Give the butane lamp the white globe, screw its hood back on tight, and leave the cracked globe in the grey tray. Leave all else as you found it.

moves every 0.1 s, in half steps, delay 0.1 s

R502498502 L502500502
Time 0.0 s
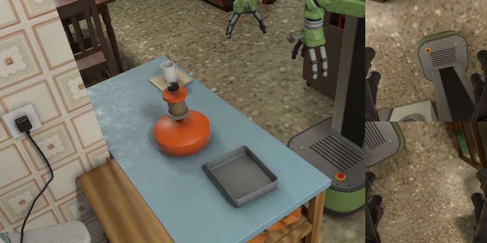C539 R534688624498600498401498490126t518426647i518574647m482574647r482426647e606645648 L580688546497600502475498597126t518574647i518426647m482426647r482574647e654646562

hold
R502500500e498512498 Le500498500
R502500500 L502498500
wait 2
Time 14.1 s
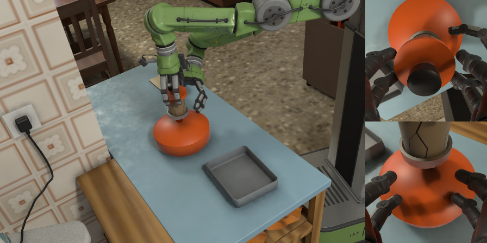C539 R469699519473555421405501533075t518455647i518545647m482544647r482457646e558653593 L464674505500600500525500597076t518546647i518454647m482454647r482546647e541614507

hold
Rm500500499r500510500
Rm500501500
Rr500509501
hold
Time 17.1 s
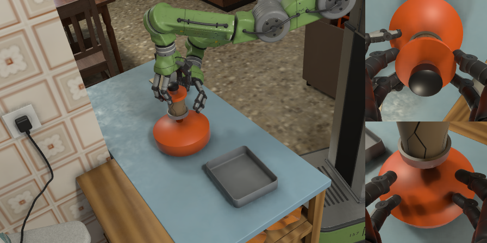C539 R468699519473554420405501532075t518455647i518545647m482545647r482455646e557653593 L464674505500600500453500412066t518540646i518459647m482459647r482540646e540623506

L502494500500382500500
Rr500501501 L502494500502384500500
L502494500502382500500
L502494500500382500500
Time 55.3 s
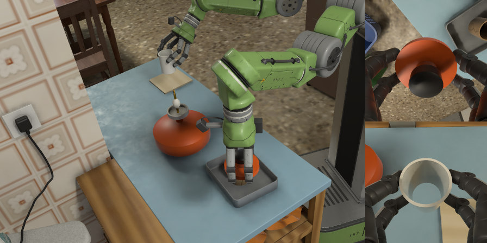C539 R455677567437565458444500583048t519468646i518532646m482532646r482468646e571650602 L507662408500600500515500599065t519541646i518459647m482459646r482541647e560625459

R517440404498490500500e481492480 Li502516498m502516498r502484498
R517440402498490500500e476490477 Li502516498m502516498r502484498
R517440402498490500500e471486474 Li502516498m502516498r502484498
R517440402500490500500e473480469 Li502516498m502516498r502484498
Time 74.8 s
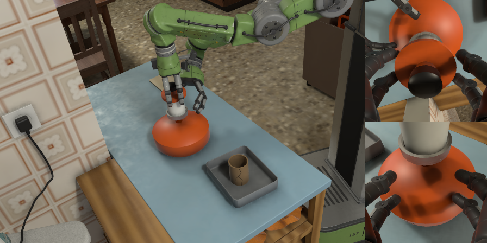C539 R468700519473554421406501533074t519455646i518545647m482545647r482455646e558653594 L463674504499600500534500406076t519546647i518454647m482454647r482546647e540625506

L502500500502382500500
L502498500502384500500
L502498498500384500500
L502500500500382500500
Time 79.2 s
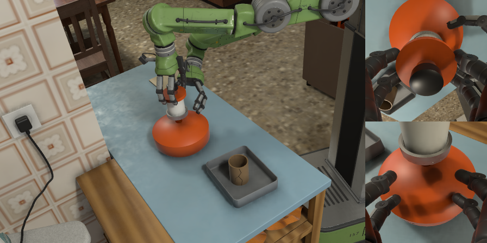C539 R468700519473554421406501533074t519455646i518545647m482545647r482455646e558653593 L463673504500600500530500596067t519542647i518459647m482459647r482541647e540615506

L502500500500488500500t500501500i500499500m500499500r500501500
L502500500500474500500t500502500i500498500m500498500r500501500
L502500500500454500500t500502500i500498500m500498500r500502500
L502500500500422500500t500503500i500497500m500497500r500503500
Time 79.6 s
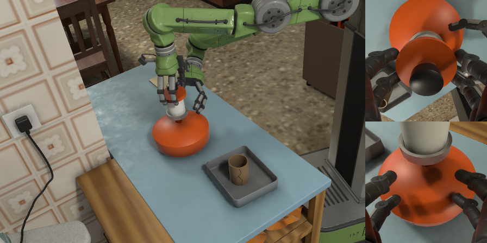C539 R468700519473554421406501533074t519455646i518545647m482545647r482455646e558653593 L463674504500600500516500599072t519544647i518456647m482457647r482543647e540616506

Rr500504501 L502498500500398500500r500503500
L502498500500386502500t500501500m500498500
L502498500500382502500
L502500500500382500500
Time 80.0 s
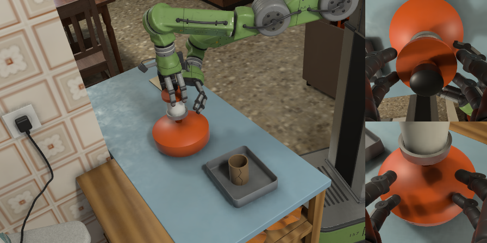C539 R468700519473554421406501533074t519455646i518545647m482545647r482455647e558653594 L463673504499600500447500585076t519546647i518454647m482455647r482546647e541619506

L502500498500382500500
L502500500500384500500
Rr500503501 L504500499500382500500
L502498500502382500500
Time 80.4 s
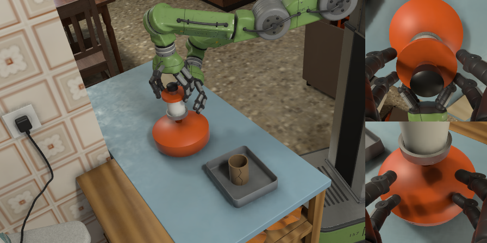C539 R468700519473554421406501533074t519455646i518545647m482545647r482455647e558653593 L463674504499600500402500518076t519546647i518454647m482454647r482546647e540622506

L502498500502382500500
L502498498500384500500
L502500500500382500500
Rr500504500 L502500500500382500500
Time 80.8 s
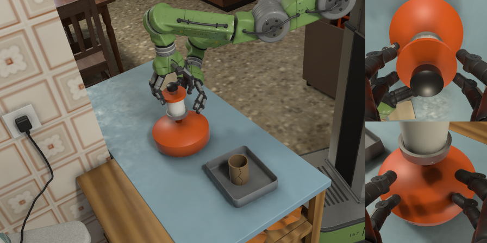C539 R468699519473554421406501533074t519455646i518545647m482545647r482454647e558653594 L463673504500600500421500439076t519546647i518454647m482454647r482546647e540623506

L502500500502384500500
L502500500502382500500
L502500498500382500500
Rr500503500 L502498500500382500500
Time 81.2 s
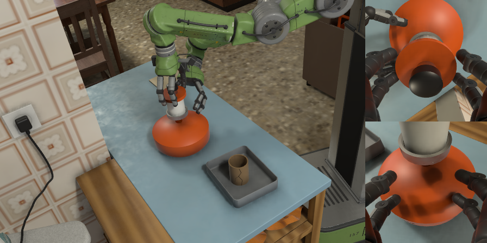C539 R468700519473554421406501533074t519455646i518545647m482545647r482455647e558653593 L463674504500600500493500400076t519546647i518454647m482454647r482546647e540624506

L502498500500382500500
L502498500500382500500
L502498500502382500500
L502498500502384500500
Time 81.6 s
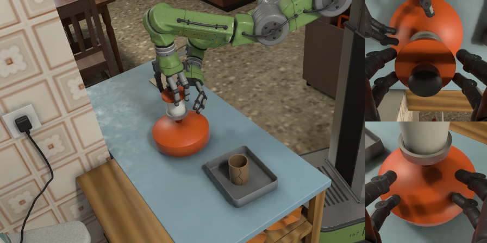C539 R468700519473554421406501533074t519455646i518545647m482545647r482454646e558653593 L463674504500600500570500428076t519546647i518454647m482454647r482546647e539625506

L502500498500382500500
L504500499500382500500
L502498500500390500500
L502498500500430500500
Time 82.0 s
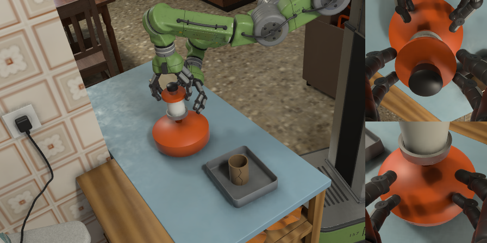C539 R468700519473554421406501533074t519455646i518545647m482545647r482454646e558653594 L463674504500600500600500503076t519546647i518454647m482454647r482546647e539626506

L502498500500472500500
Rr500503501
hold
Lt500497500i500502500m500503500r500498500
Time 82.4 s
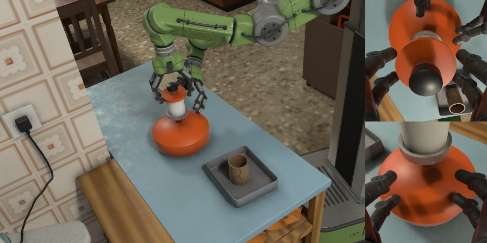C539 R468700519473554421406501533074t519455646i518545647m482545647r482454646e558653594 L463673504500600500597500525076t519546647i518454647m482454647r482546647e539625506

L502500498500504502500t500491500i500508500m500508500r500492500
L502498498500512502500t500488500i500511500m500512500r500489500
L502498500500530500500t500498500i500506500m500501500r500494500
L502498500500550500500t500497499i500505499m500506499r500496499
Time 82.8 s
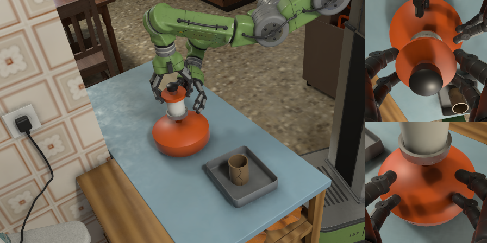C539 R468700519473554421406501533074t519455646i518545647m482545647r482454647e558653594 L463673504500600500599500515068t519542647i518457647m482458647r482541647e539626506

L502498500500580500500t499492499i500512499m500513499r500490499
Rr500504501 L502498500500604500500t499489499i500516498m500517498r500486498
L502498500498616500500
L504498499498618500500
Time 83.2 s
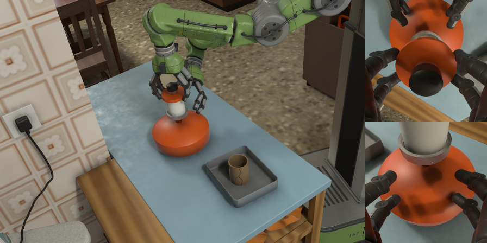C539 R468700519473554421406501533074t519455646i518545647m482545647r482454647e558653594 L463673504500600500587500450067t518541647i518459647m482459647r482541647e539625506

L504498499500618500500
L504498499500616500500
Rr500504500 L504498499500616500500
L504498499500618500500
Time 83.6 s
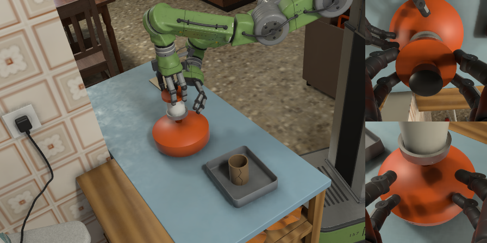C539 R468700519473554421406501533074t519455646i518545647m482545647r482454647e558653594 L463674504499600500522500402066t518541647i518459647m482459647r482541647e540624506

L503498497500618500500
L503498497498618500500
L504498499498618500500
L503498497500618500500
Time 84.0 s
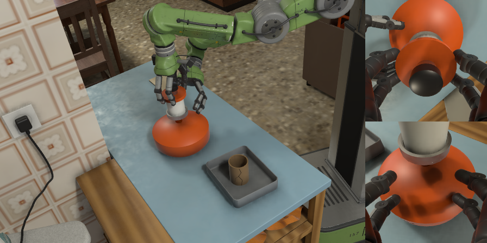C539 R468700519473554421406501533074t519455646i518545647m482545647r482454647e558653594 L463674504500600500442500419067t518541647i518459647m482459647r482541647e540623506

L503498497500618500500
L503498497498618500500
L503498497498618500500
Re500498498 L503498497500616500500e498498498
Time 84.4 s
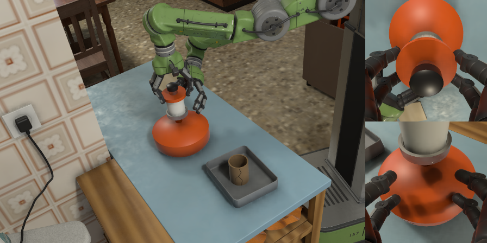C539 R468700519473554421406501533074t519455646i518545647m482545647r482454647e558653594 L463674504500600500401500489067t518542647i518459647m482459647r482541647e540621506

L503498497500618500500
L502498498500618502500
L502500498500618502500
L502498498500618500500
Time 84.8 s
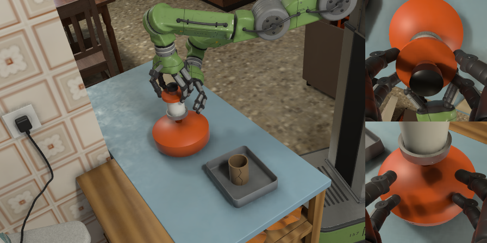C539 R468700519473554421406501533074t519455646i518545647m482545647r482455647e558653593 L463674504499600500425499567067t518542647i518459647m482459647r482541647e540620506

L502498498500616500500
L502498498500616500500
L502500498500618500500
L502500498500612500500
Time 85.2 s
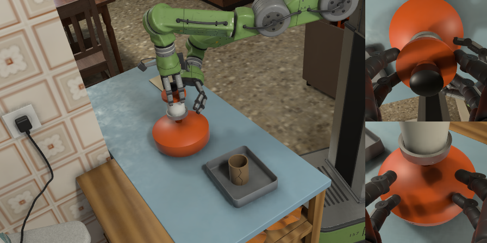C539 R468700519473554421406501533074t519455646i518545647m482545647r482455647e558652593 L463674504500600500499500600067t518542647i518459647m482459647r482541647e540617506

L502498500500572502500
L504498499500528502500
L502498500500504500500
hold
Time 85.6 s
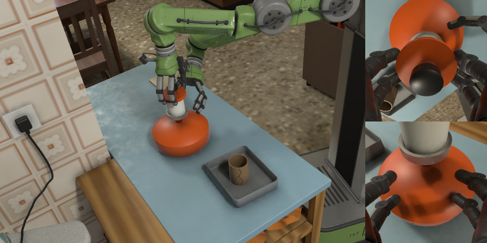C539 R468700519473554421406501533074t519455646i518545647m482545647r482454646e558652593 L463674504499600500531500595067t518542647i518459647m482459647r482541647e541617506

hold
L502500500500498500500t500492499i500510499m500511499r500489499
L502500500500496500500t500497500i500504500m500504500r500496500
L504500499500492500500t500501500i500499500m500499500r500501500
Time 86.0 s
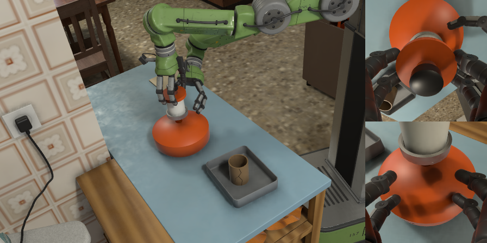C539 R468700519473554421406501533074t519455646i518545647m482545647r482455646e558652593 L463674504500600500530500596067t519542647i518459647m482459647r482542647e541616506

L502500498500488500500t500501500i500499500m500499500r500501500
L502500498500472500500t500502500i500498500m500498500r500502500
L502500500500452500500t500502500i500498500m500498500r500502500
L504500499500422500500t500503500i500497500m500497500r500503500
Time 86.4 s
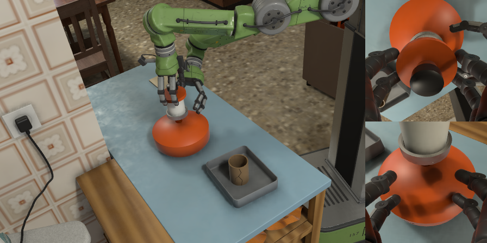C539 R468700519473554421406501533074t519455646i518545647m482545647r482455646e558652593 L463674504500600500510500599072t519545647i518456647m482457647r482544647e541617506

L502500500500398500500
L502500498500386500500t500501500
L502498500500384502500
L502498500500382502500
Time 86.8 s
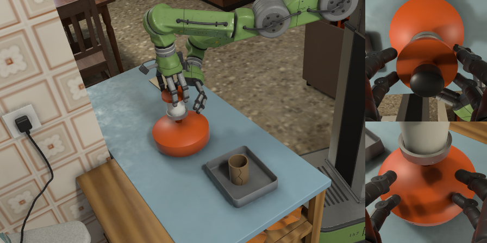C539 R468700519473554421406501533074t519455646i518545647m482545647r482454646e558652593 L463674504499600500439500579076t519547647i518455647m482455647r482546647e540620506

L502500500502382500500
L502498500502382500500
L502500500500382500500
L502500500500384500500
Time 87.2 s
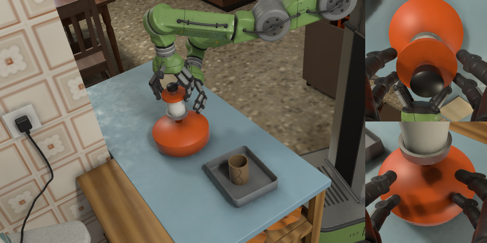C539 R468700519473554421406501533074t519455646i518545647m482545647r482454646e558652593 L463674504499600500400499507076t519547647i518454647m482454647r482546647e540622506

L502498500500384500500
L502498500502382500500
L502500500502382500500
Rr500504501 L502500498500382500500
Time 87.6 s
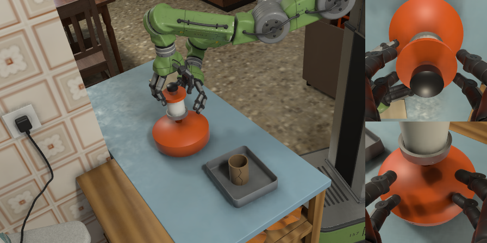C539 R468700519473554421406501533074t519455646i518545647m482545647r482454646e558652593 L463674504499600500428500431076t519547647i518454647m482454647r482546647e540624506

L502500500500382500500
L502498500500382500500
L502498500502382500500
L502498498502382500500
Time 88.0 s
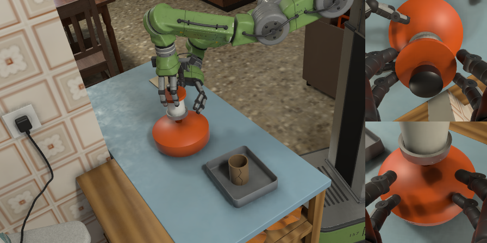C539 R468700519473554421406501533074t519455646i518545647m482545647r482455647e558652593 L463674504499600500504500400076t519547647i518454647m482454647r482546647e540625506

L502500498500384500500
L502500500500384500500
L502498500500382500500
Rr500504500 L502498500502382500500
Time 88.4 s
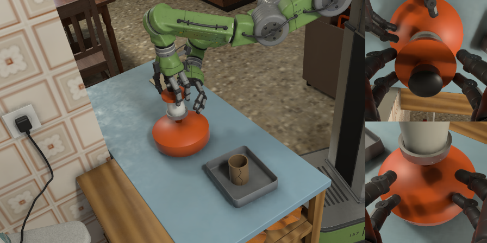C539 R468700519473554421406501533074t519455646i518545647m482545647r482455647e558652593 L463674504500600500577500436076t519547647i518454647m482454647r482546647e539625506

L504500499502382500500
L502498500500382502500
L502500500500390500500
L502500500500430500500
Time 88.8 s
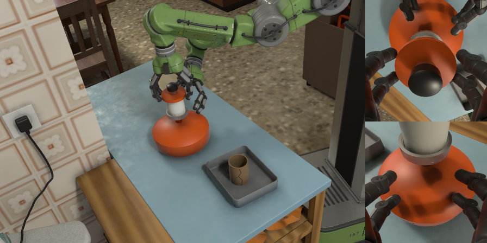C539 R468700519473554421406501533074t519455646i518545647m482545647r482455646e558652593 L463674504500600500599500513076t519547647i518454647m482454647r482546647e539626506

L502500498500472500500
hold
hold
L504496499500506500500t500497500i500502500m500503500r500498500
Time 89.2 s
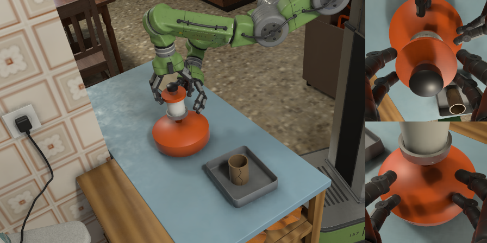C539 R468700519473554421406501533074t519455646i518545647m482545647r482455646e558652593 L463674504500600500597500525076t519547647i518454647m482454647r482546647e539626506

L504494501500512500500t500491500i500508500m500508500r500492500
L502496502500530500500t500488500i500512500m500512500r500488500
L502498500500550500500t500497500i500501500m500501500r500498500
L502498500500580500500t500497499i500506499m500507499r500496499
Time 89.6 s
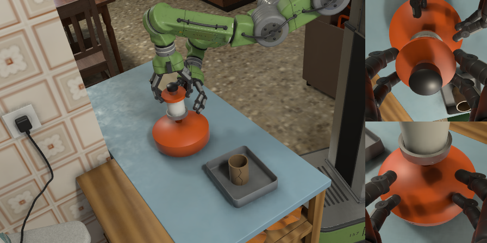C539 R468700519473554421406501533074t519455646i518545647m482545647r482455646e558652593 L463673504500600500600500505068t519542647i518457647m482458647r482541647e539626506

L502500500500604500500t500493498i500513498m500513498r500490498
L502500500500614500500t500490499i500517498m500517498r500486498
L504498499500618500500t500490499
Rr500504501 L504498499500618500500i500515498
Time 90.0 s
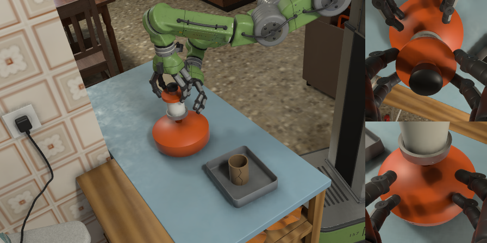C539 R468700519473554421406501533074t519455646i518545647m482545647r482454646e558652593 L463674504500600500575500434067t519541646i518458646m482459647r482541646e539625506

L504498499500618500500
L504498499500618500500
L504498499500618500500
L504498499500616500500
